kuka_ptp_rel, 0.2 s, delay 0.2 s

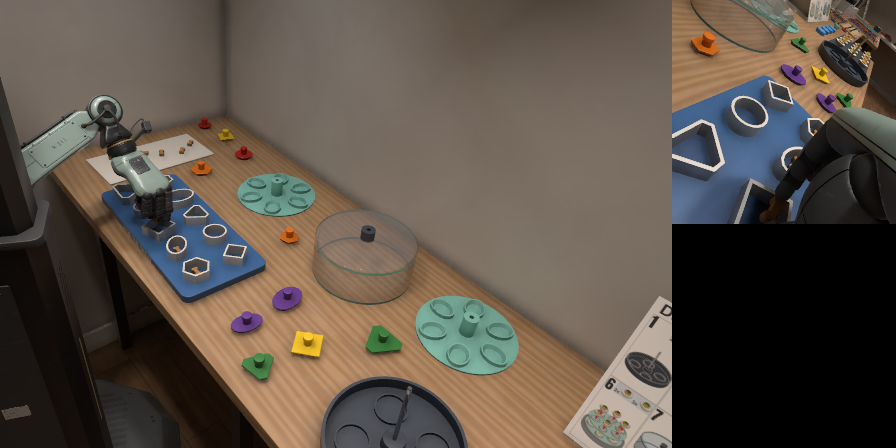R joints 53 -15 124 -40 -106 80, 148 -298 72, -1 -1 -100, -82 -57 1, 12, tips 20 34 148, 21 77 150, 8 54 75, -13 51 67. Torso joints 774. Base. Camera -919 -326 812, 75 -31 -58, -31 -95 10

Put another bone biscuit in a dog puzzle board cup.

PTP_REL {A1 -0.18, A2 -0.17, A3 -0.58, A4 0.16, A5 0.77, A6 0.26}
GRIP(0.0)
SET_thumb({thumb_x -0.9, thumb_y -7.4, thumb_z 1.5})
SET_index({index_x -1.3, index_y 6.0, index_z 1.6})
